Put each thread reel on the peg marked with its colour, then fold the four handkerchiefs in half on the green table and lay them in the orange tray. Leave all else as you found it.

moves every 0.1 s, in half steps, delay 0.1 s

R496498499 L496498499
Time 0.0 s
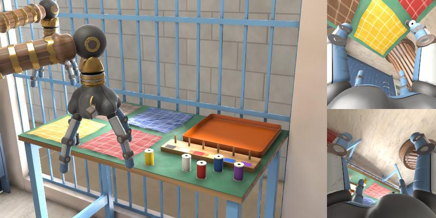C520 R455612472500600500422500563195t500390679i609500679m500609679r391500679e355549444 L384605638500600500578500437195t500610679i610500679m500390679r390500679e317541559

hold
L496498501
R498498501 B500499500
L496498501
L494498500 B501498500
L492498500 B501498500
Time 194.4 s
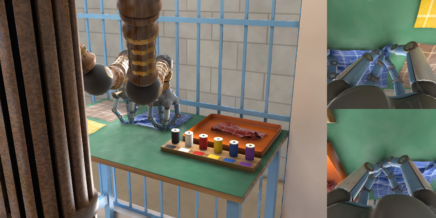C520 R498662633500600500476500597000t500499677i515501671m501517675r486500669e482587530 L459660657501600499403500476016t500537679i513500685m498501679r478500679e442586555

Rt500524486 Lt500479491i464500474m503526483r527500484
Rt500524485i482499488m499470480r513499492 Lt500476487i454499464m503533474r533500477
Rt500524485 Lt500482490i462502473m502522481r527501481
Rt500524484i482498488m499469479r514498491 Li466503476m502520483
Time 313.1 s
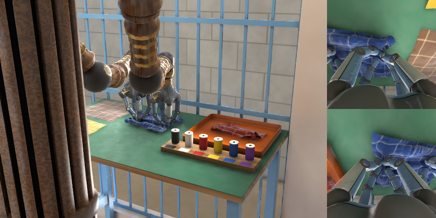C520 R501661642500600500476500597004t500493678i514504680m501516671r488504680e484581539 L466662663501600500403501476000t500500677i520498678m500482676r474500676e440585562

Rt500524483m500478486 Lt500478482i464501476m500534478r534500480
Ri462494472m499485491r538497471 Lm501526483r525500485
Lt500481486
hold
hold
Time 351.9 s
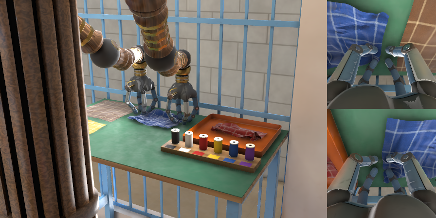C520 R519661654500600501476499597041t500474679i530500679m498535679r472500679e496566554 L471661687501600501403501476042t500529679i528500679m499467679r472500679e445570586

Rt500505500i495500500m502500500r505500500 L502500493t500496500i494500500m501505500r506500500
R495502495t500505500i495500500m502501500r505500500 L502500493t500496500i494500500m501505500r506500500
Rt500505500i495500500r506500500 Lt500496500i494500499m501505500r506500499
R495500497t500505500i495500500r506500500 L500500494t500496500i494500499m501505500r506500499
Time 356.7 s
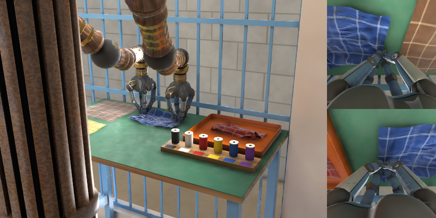C520 R517660655500600500476500597004t500494681i506505676m500518673r493505682e495565554 L473660686500600500403500476003t500510682i508500683m499488680r493500683e446570586

R501496498 L499496496
R501488496504500499500 L499488496503500497500
R499478496505500496500 L498480494505500496500
R498474494507500496500e487516489 L498474492505500496500
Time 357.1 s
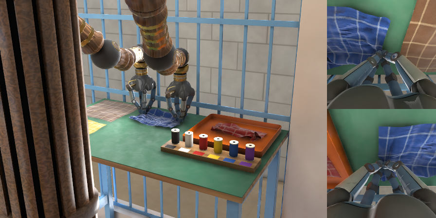C520 R517658655501600502476498597004t500494681i506505676m500518673r493505682e494568552 L472658685502600502403502476003t500510682i508500683m499488680r493499683e446572583

R498474494507500496500e487514489 L498472494507500496500
R499478496507500496500e491512490 L498476492507500496500
R501478498505500496500 L498478494505500496500
R501486496 L501484496504500499500
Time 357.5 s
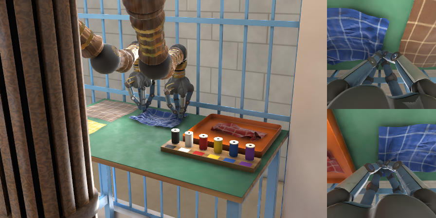C520 R517653655504600507476494597004t500494681i506505676m500518673r493505682e491573547 L472653685505600507403506476003t500510682i508500683m499488680r493500683e447574577

hold
L499500498
R499498498502500499500
hold
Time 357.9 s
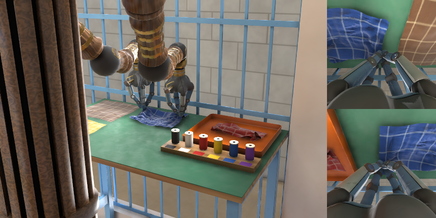C520 R517652655504600507476494597004t500494681i506505676m500518673r493505682e491574547 L472652685505600508403506476003t500510682i508500683m499488680r493500683e447575577

hold
hold
hold
hold
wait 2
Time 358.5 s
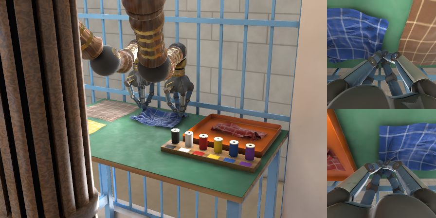C520 R517652655505600508476494597004t500494681i506505676m500518673r493505682e491574547 L472652685505600508403506476003t500510682i508500683m499488680r493500683e447575577

hold
hold
hold
hold
hold
hold
hold
hold
hold
R499498498
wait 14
R501494498 L499494496
R501488498502500499500 L499488496501500498500
R501484498503500497500 L499484496503500497500
R499480498505500496500 L499480496505500496500
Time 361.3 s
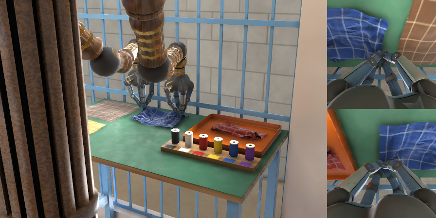C520 R517650655506599510476492597004t500494681i506505676m500518673r493505682e490575546 L472650685506599509403508477003t500510682i508500683m499488680r493500683e446575576

R501476498505500496500 L499474496507500496500e508500490
R503472497505500496500 L497470497507500496500e508500490
R504470499507500496500 L499470496507500496500
R502470499507500496500 L497472497507500496500
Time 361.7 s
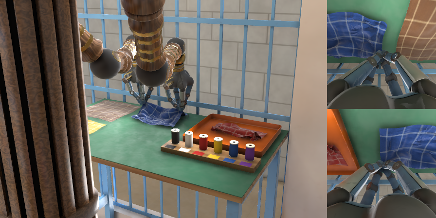C520 R518644655508599514475488596004t500494681i506505676m500518673r493505682e489577543 L472645685509599514403512477003t500510682i508500683m500488680r493500683e447577571

R502470499507500496500 L497470497505500496500
R502470501507500496500 L497470497505500496500
R502470501507500496500 L499470498507500496500
R502472499507500496500 L499470498507500496500
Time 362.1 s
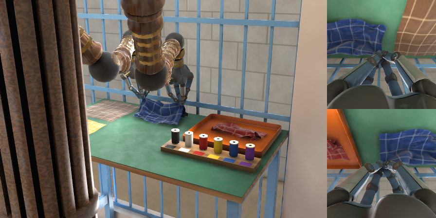C520 R518638656511597519475484595004t500494681i506505676m500518673r493505682e488579540 L471638685512597519404516478003t500510682i508500683m500488680r493500683e447579568

R502472499505500496500 L500470500507500496500
R504470499505500496500 L500470500507500496500
R504470501507500496500 L501472502505500496500
R502472501505500496500 L501472502505500496500
